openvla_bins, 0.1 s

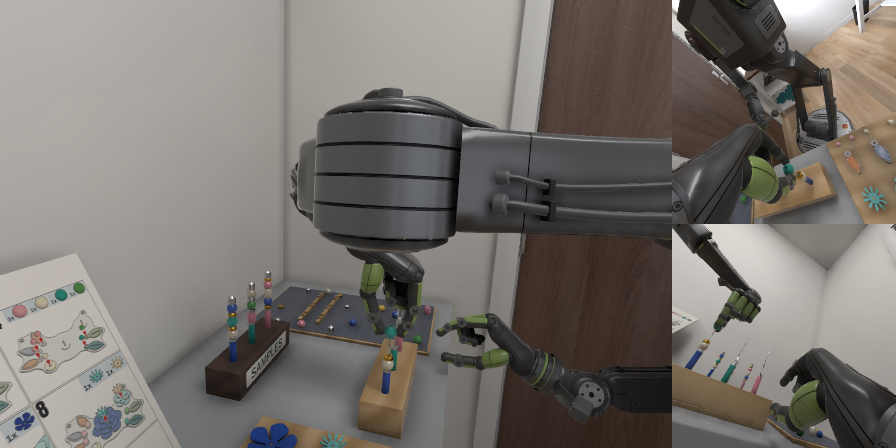R 189 205 707, -95 18 25, -18 -98 2, 15, tips 15 26 125, 15 68 125, 7 43 74, -10 40 66, -22 39 60. L 74 140 566, -3 98 20, -99 -6 12, 4, tips 15 -33 124, 16 -61 126, 7 -44 66, -10 -41 59, -22 -41 53. Base. Camera 404, 3 -98 -21

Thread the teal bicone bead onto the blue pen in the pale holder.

128 128 128 128 128 128 39 128 128 128 128 128 128 128 128 128 128 128 128 128 128 128 128 129 129 128 128 128 0 128 128 128 128 128 128 128 128 128 128 128 128 128 128 128 128 128 128
